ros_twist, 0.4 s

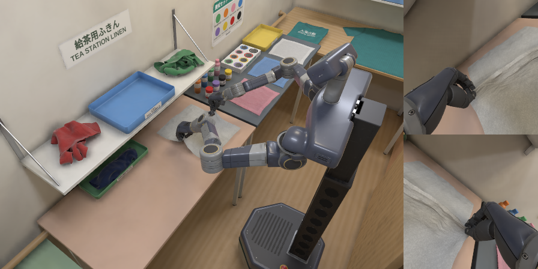R 632 -173 71, 14 0 -99, 99 -5 14, 0, tips 15 39 125, 21 51 126, 4 50 125, -13 47 122, -28 49 109. L 647 98 72, 13 0 -99, -99 5 -13, 0, tips 17 -44 122, 21 -59 125, 4 -56 125, -12 -53 121, -28 -54 110. Base. Camera -21 1040 1279, 36 -60 -72, -86 -52 0

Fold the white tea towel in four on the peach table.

right_twist: {linear: {x: -0.002, y: 0.010, z: 0.112}, angular: {x: -0.03, y: -0.43, z: 0.00}}
right_gripper: {position: 0.000}
right_thumb: {thumb_x: 0.000, thumb_y: 0.000, thumb_z: 0.000}
right_index: {index_x: 0.000, index_y: 0.000, index_z: 0.000}
right_middle: {middle_x: 0.000, middle_y: 0.000, middle_z: 0.000}
right_ring: {ring_x: 0.000, ring_y: 0.000, ring_z: 0.000}
right_little: {little_x: 0.000, little_y: 0.000, little_z: 0.000}
left_twist: {linear: {x: -0.002, y: 0.007, z: 0.111}, angular: {x: -0.03, y: -0.43, z: 0.00}}
left_gripper: {position: 0.000}
left_thumb: {thumb_x: 0.000, thumb_y: 0.000, thumb_z: 0.000}
left_index: {index_x: 0.000, index_y: 0.000, index_z: 0.000}
left_middle: {middle_x: -0.001, middle_y: 0.003, middle_z: 0.000}
left_ring: {ring_x: 0.000, ring_y: 0.003, ring_z: 0.000}
left_little: {little_x: 0.000, little_y: 0.000, little_z: 0.000}
cmd_vel: {linear: {x: 0.000, y: 0.000}, angular: {z: 0.000}}
